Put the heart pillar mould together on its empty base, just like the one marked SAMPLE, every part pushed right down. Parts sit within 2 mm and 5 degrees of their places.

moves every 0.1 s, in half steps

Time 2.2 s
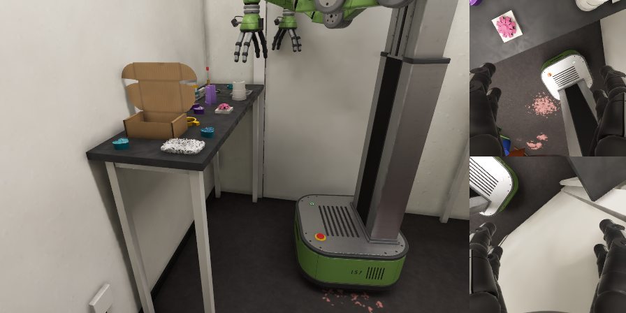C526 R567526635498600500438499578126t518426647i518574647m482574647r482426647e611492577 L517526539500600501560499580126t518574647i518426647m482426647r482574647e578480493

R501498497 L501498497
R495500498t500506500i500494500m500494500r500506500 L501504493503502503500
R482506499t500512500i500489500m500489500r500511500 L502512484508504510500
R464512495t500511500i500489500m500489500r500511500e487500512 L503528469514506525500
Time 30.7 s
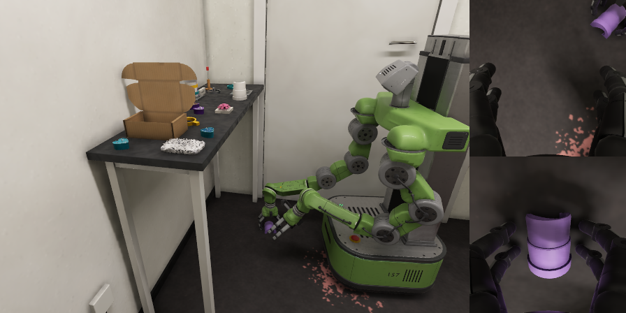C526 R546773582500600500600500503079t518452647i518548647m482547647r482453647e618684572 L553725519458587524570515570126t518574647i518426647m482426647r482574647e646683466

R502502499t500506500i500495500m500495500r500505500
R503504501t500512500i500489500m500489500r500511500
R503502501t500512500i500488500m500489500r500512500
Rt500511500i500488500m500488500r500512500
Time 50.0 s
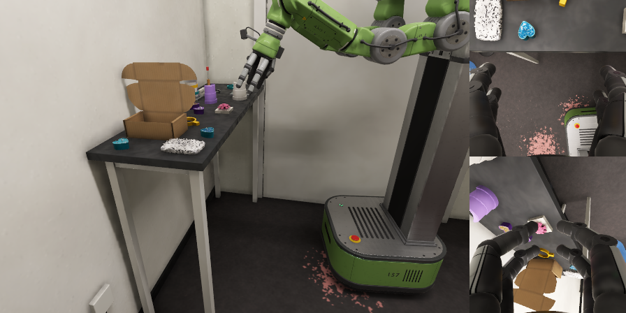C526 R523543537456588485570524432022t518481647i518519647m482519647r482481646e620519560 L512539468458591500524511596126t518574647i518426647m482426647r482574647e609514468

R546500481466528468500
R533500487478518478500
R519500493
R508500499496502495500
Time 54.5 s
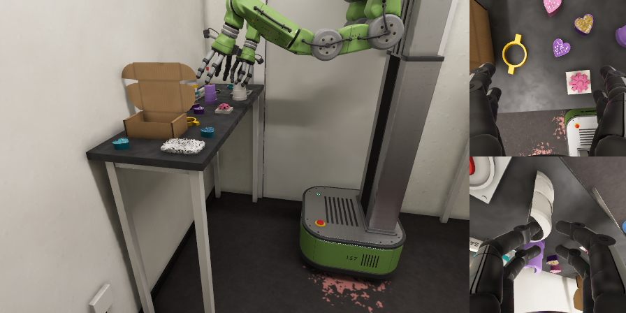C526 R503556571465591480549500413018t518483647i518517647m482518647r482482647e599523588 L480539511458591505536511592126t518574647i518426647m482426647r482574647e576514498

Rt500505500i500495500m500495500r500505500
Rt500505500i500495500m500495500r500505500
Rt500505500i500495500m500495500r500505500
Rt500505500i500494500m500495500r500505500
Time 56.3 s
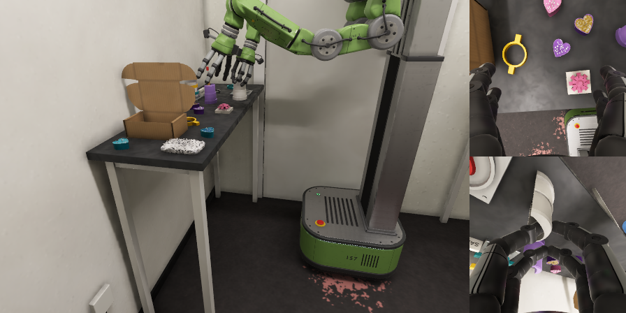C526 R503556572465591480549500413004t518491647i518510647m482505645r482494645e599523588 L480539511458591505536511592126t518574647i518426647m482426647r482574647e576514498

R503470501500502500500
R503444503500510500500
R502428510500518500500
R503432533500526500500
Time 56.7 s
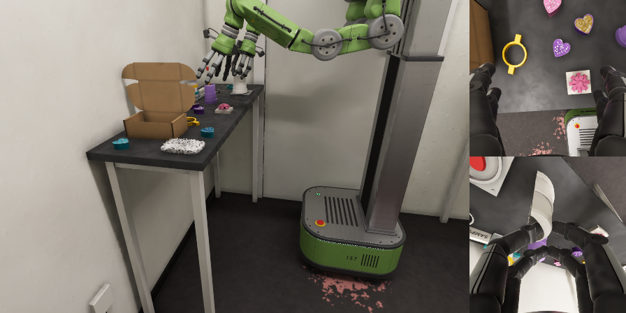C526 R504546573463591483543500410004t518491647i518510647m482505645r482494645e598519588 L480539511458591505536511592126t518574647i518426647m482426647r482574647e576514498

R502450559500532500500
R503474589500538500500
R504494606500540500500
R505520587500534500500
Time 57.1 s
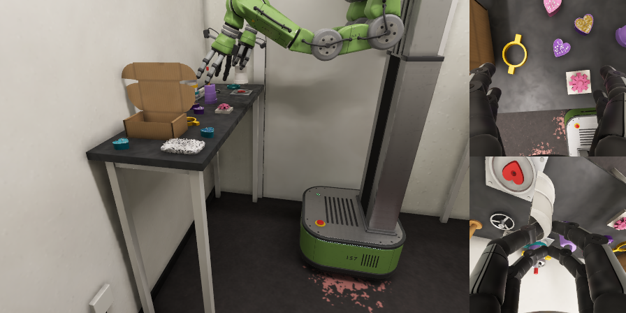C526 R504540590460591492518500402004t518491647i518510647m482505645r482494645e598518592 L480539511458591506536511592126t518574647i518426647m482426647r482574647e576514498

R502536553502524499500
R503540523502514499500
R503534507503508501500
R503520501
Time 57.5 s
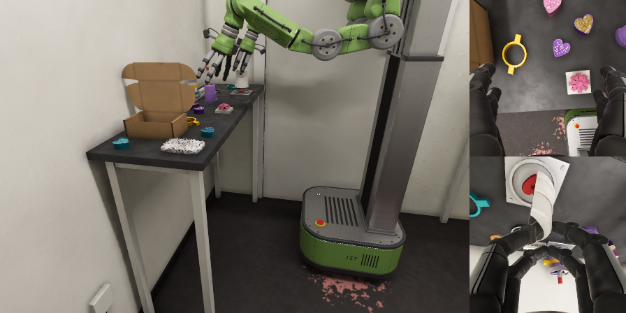C526 R504547597459591498505500400004t518491647i518510647m482505645r482494645e600522593 L480539511458591505536511592126t518574647i518426647m482426647r482574647e576514498

hold
R502498499
hold
R502500499
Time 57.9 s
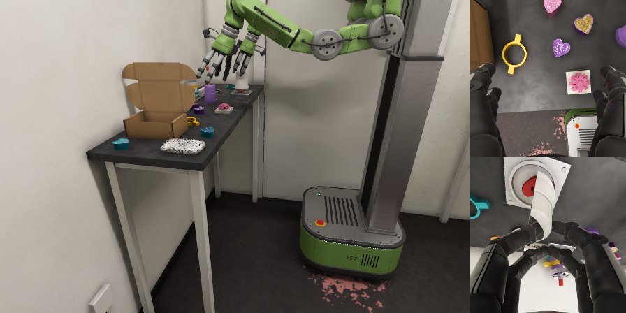C526 R504548597459591498505501400004t518491647i518510647m482505645r482494645e600522593 L480539511458591505536511592126t518574647i518426647m482426647r482574647e576514498

R502504499
R502510499
R502514499501500497500
R503514501
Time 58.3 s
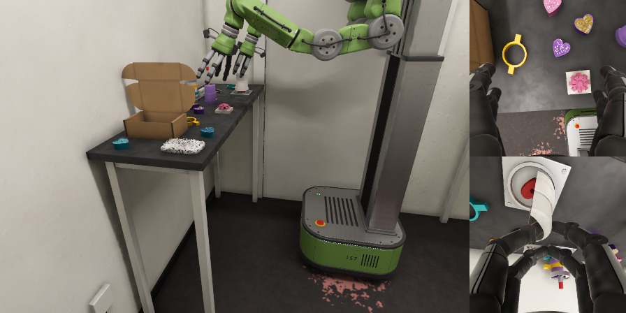C526 R504550597459591498505501400004t518491647i518510647m482505645r482494645e600523592 L480539511458591505536511592126t518574647i518426647m482426647r482574647e576514498

R501514502502502499500
R503514501
R502510499
R503510501
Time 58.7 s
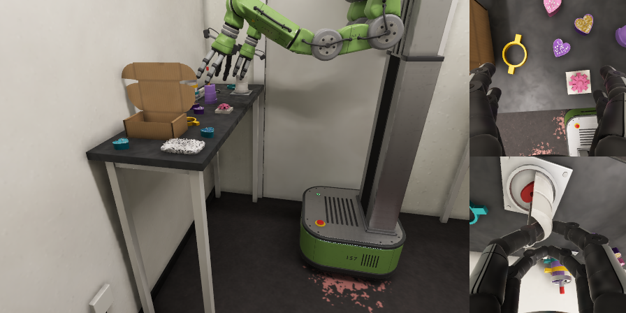C526 R504553597460592500504502400004t518491646i518511647m482505645r482494645e600524592 L480539511458591505536511593126t518574647i518426647m482426647r482574647e576514498

hold
R501508504
hold
hold
R501502504
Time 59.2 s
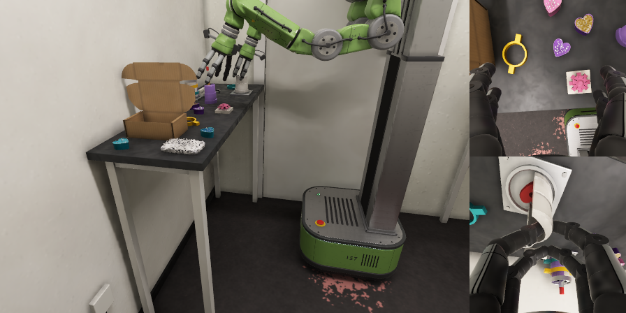C526 R504553597460592500504501400004t518492646i518511647m482505645r482494645e600524592 L480539511458591505536511593126t518574647i518426647m482426647r482574647e576514498

R501496504
R501490504
R503484501
R502482499
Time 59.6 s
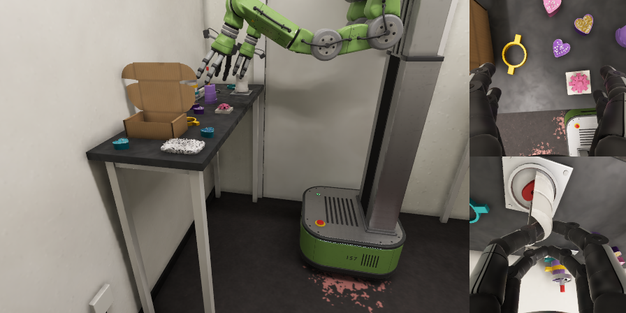C526 R503551597460592500504501400004t518491646i518511647m482505645r482494645e600523592 L480540511458591505536511592126t518574647i518426647m482426647r482574647e576514498

R504486499
hold
hold
hold
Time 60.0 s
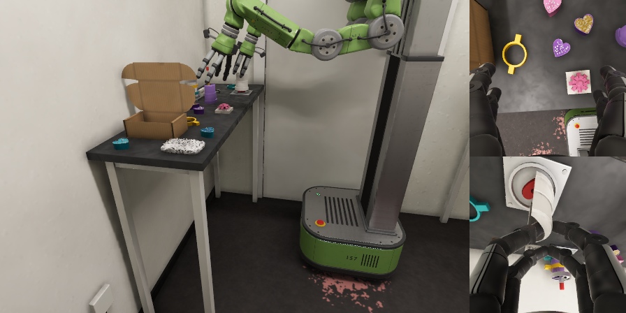C526 R504550597460592500504502400004t518491646i518511647m482505645r482494645e600523592 L480539511458591505536511592126t518574647i518426647m482426647r482574647e576514498

R501504502496498500500
R500510504494498500500
R500514504
R503514501498500501500
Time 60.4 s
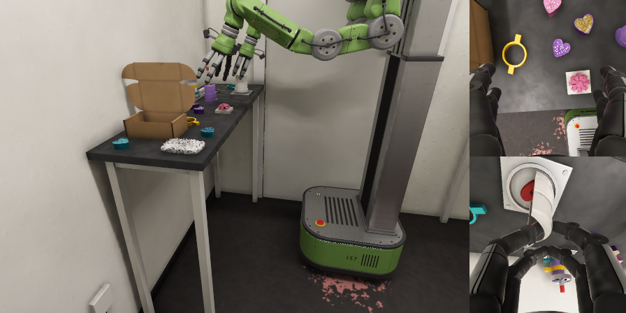C526 R503553598460592497505499400004t518491646i518511647m482505645r482494645e600523593 L480539511458591505536511592126t518574647i518426647m482426647r482574647e576514498

R502510499
R502508499
R502504499
hold
hold
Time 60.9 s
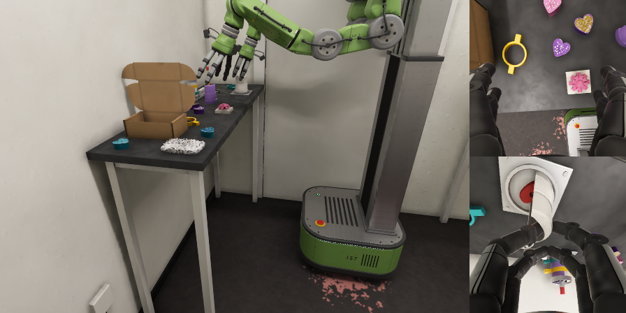C526 R503554598460591496505498400004t518491646i518511647m482505645r482494645e600524593 L480539511458591505536511592126t518574647i518426647m482426647r482574647e576514498

R503502501t500511495i500482492m500486493r500514493
R503500501t500504498i500494498m500495498r500505498
Rt500499500i500501500m500501500r500499500
R502500499t500499500i500501500m500501500r500499500
Rt500499500i500501500m500501500r500498500
Rt500498500i500502500m500502500r500498500
Rt500495500i500505500m500507500r500494500
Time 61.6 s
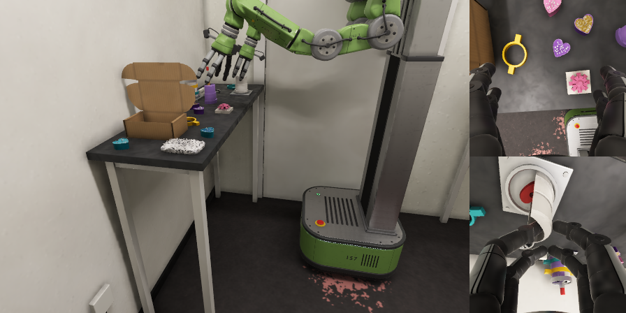C526 R503554598460592496505498400010t518488647i518514647m482508646r482491646e600524593 L480539511458591505536511592126t518574647i518426647m482426647r482574647e576514498

Rt500492499i500506499m500510500r500491500
Rt500495500r500492501
Ri500502500m500506501
R503496501
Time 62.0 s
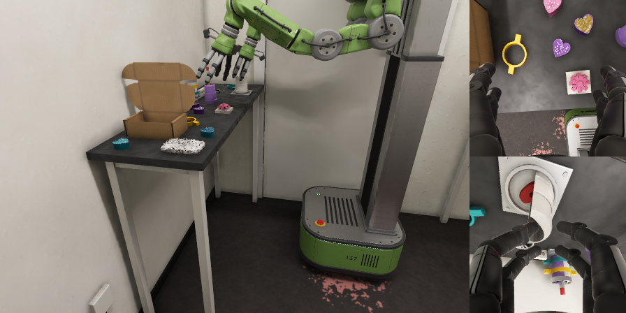C526 R503554598460592496505498400021t518482647i518519647m482517646r482483646e600524593 L480539511458591505536511592126t518574647i518426647m482426647r482574647e576514498

R503486501e500488500 Le498502501
R502474499r500499500
R502454499501498497500
R499436496503494497500
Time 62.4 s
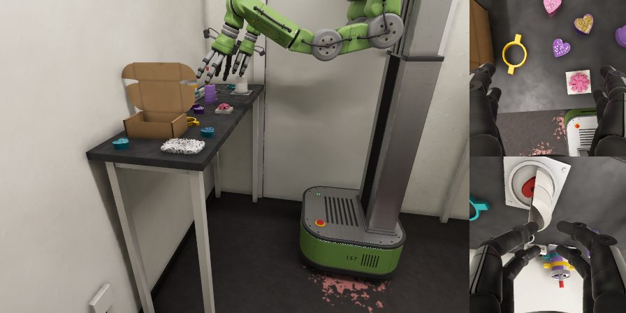C526 R503547598461592497506499400021t518482647i518519647m482518647r482482646e599521593 L480539511458591505536511592126t518574647i518426647m482426647r482574647e576514498

R491420488507486497500
R483420474510480498500
R467440451512476502500
R450466429511474506500
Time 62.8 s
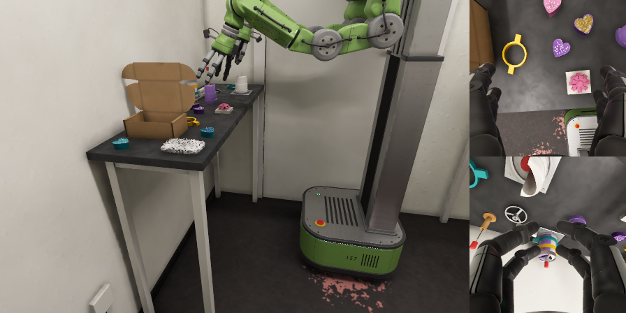C526 R498533590461592497521506402021t518482647i518519647m482518647r482482646e592512591 L480539511458591505536511592126t518574647i518426647m482426647r482574647e576514498

R436486416511470500500
R433496413510468487500
R442500426507472475500
R456504444507478469500
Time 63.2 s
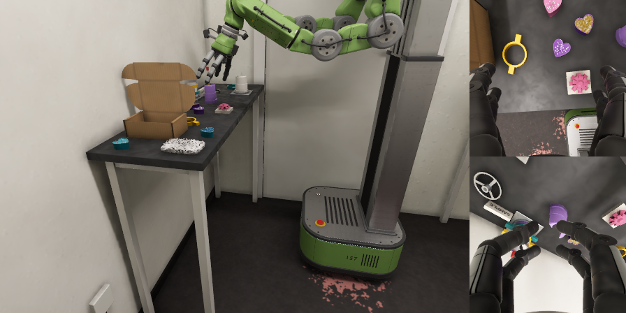C526 R485533574473596497541509409021t518482647i518519647m482518647r482482646e576502584 L480540511458591505536511593126t518574647i518426647m482426647r482574647e576514498

R462504453506482467500
R468510457506484467500
R473526465506484472500
R481544475506486476500e435448479 Le496498501
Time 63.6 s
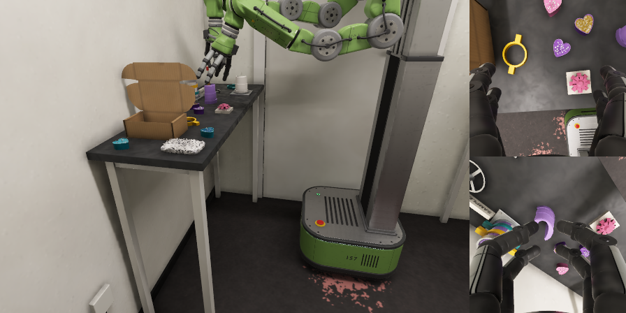C526 R479538565497600500554502416021t518482647i518519647m482518647r482482646e559483578 L480539511458591505536511593126t518574647i518426647m482426647r482574647e576514498

R493544488504490483500e455480486 Le496496501
R500534496501494493500
R503518501
hold
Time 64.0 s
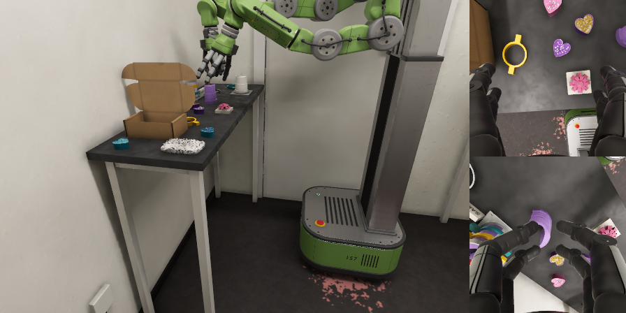C526 R478543564503600502557500418021t518482647i518519647m482518647r482482646e553481576 L480539511458591505536511592126t518574647i518426647m482426647r482574647e577514498

R505500502500500500500
hold
hold
hold
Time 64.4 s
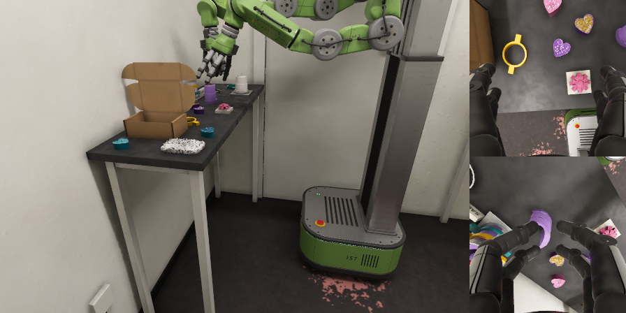C526 R478544564503600502557500418021t518482647i518519647m482518647r482482646e553481576 L480540511458591506536511593126t518574647i518426647m482426647r482574647e577514498

hold
R506498504
hold
hold
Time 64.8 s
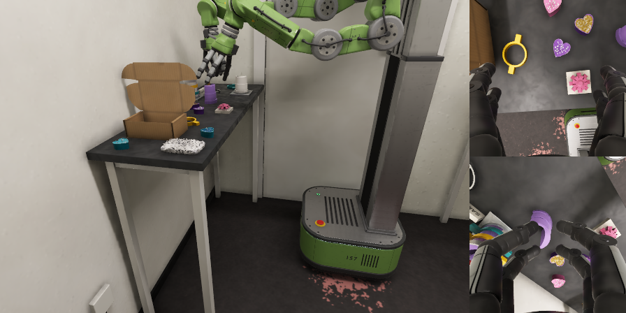C526 R478544564503600502557500418021t518482647i518519647m482518647r482482646e553481576 L480539511458591505536511593126t518574647i518426647m482426647r482574647e577514498

hold
R505522502
R503544501
R503556503
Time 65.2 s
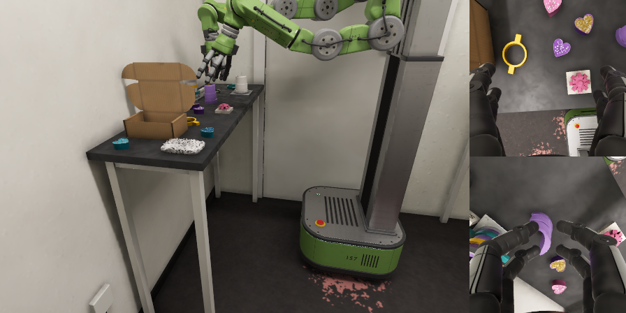C526 R478550564503600502557500418021t518482647i518519647m482518647r482482646e553483576 L480539511458591505536511593126t518574647i518426647m482426647r482574647e577514498

R503550501
R505540502
R504522500
R505508502
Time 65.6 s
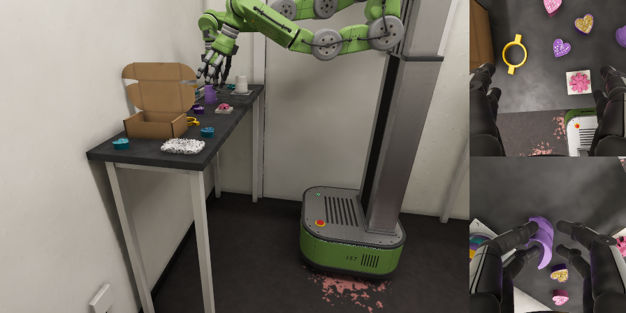C526 R478557564503600502557500418021t518482647i518519647m482518647r482482646e552486576 L480540511458591505536511593126t518574647i518426647m482426647r482574647e577514498

hold
hold
hold
R504500500t500505500i500494500m500495500r500505500
hold
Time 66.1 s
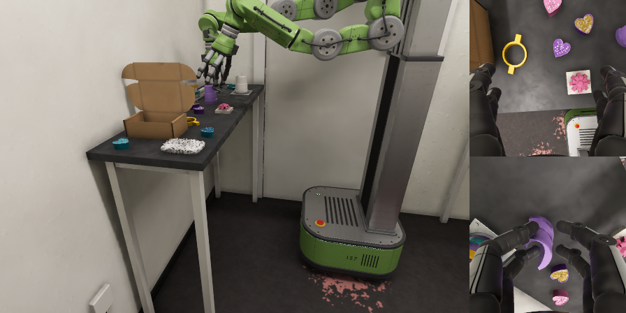C526 R478558564503600502557500418019t518483647i518518647m482518647r482483646e552486576 L480539511458591505536511593126t518574647i518426647m482426647r482574647e577514498

Rt500505500i500494500m500494500r500505500
Rt500505500i500494500m500494500r500505500
Rt500505500i500494500m500494500r500505500
Rt500505500i500494500m500499500r500501500
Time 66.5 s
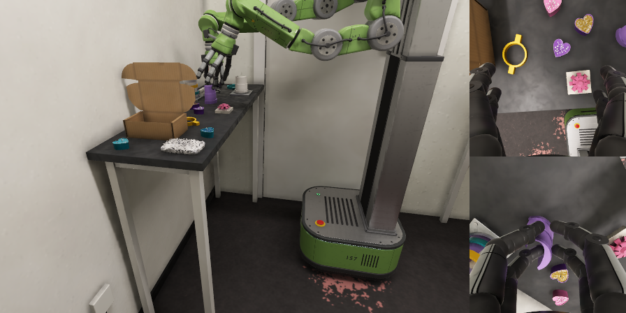C526 R478558564503600502557500418006t518489647i518511647m482512647r482487647e552486576 L480539511458591505536511593126t518574647i518426647m482426647r482574647e577514498

Rt500505500i500494500
Rt500501499i500497498m500495498r500504498
R505496502t500505497i500491495m500488495r500511496
R505486502m500487495r500511496
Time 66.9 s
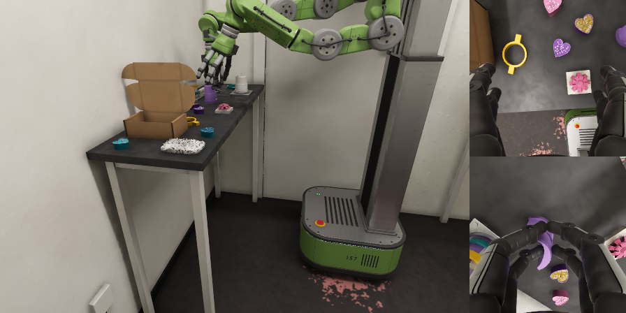C526 R478558564503600502557500418000t518493646i518506646m482511647r482488647e552486576 L480540511458591505536511593126t518574647i518426647m482426647r482574647e577514498

R505470502500496500500t500504498i500494497m500490496r500510497
R506446509501484502500t500502500i500497499m500493498r500506498
R509428518501472502500
R515418537500456500500t500502499r500507497
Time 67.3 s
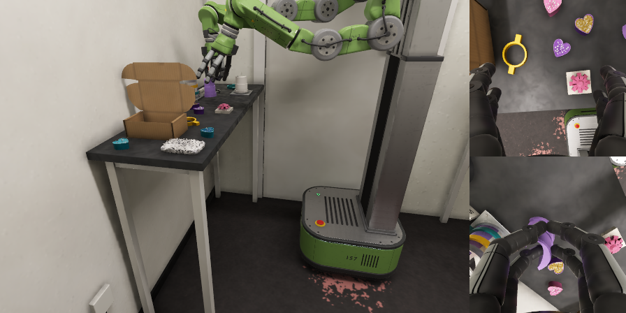C526 R478548566502600502565501424000t518493647i518506646m482511647r482488647e554485577 L480540511458591506536511593126t518574647i518426647m482426647r482574647e577514498

R519420559499444498500m500493497e514482529
R525434578500436500500e517492538 Le498500501
R529454588500434500500e523498542 Le496502501
R534466590502432499500e526502543 Le496504501
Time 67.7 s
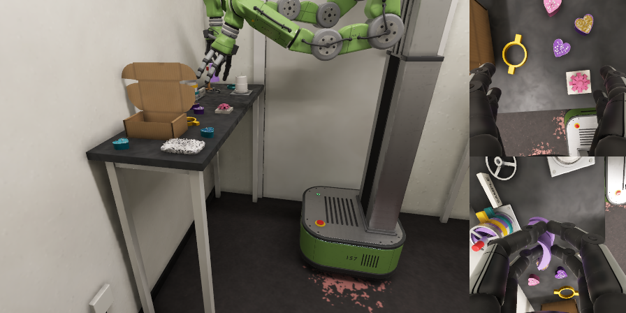C526 R481535578500600502588501453000t518493646i518506646m482510647r482488647e559483584 L480539511458591506536511592126t518574647i518426647m482426647r482574647e577514498

R538474588502432499500
R544478582501432497500e533504539 Le496502501
R550480577501432497500
R558484574502432499500e546508533 Le496502501
